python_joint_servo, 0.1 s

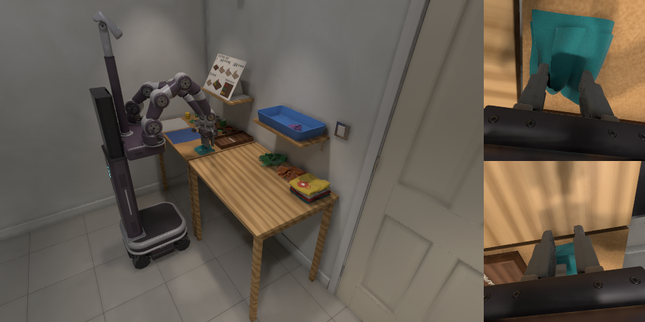R joints 5 24 23 105 13 28 -106, 423 -198 123, 1 10 -99, -100 1 -1, 27. L joints -30 44 25 75 1 36 29, 458 -43 58, -1 -1 -100, 1 100 -1, 42. Torso joints 679. Base. Camera -309 -1673 951, 48 72 -50, 83 -55 2
right.servo_j([0.088, 0.420, 0.402, 1.839, 0.221, 0.488, -1.844])
right.gripper.move(0.027)
left.servo_j([-0.523, 0.776, 0.431, 1.302, 0.016, 0.636, 0.498])
left.gripper.move(0.042)
torso.move(0.679)
base.move(0.000, 0.000, 0.000)

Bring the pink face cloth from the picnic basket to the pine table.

right.servo_j([0.087, 0.420, 0.402, 1.840, 0.220, 0.487, -1.843])
left.servo_j([-0.467, 0.733, 0.459, 1.356, 0.010, 0.604, 0.447])
